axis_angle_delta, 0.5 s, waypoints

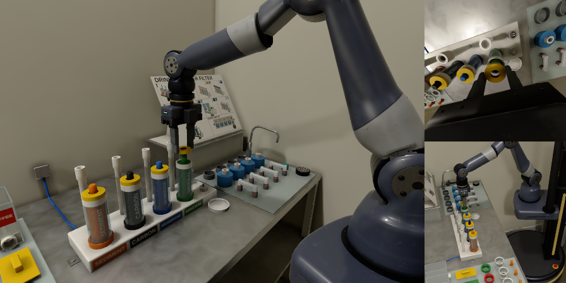R 502 247 199, 0 0 -100, 29 -96 0, 45. Base. Camera -82 498 418, 82 -49 -31, -51 -86 1

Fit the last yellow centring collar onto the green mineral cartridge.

position: 0.0 -0.1 -3.3; rotation: -0.76 0.12 0.64 0.7; gripper: 3.5
base: 0.0 0.0 0.0
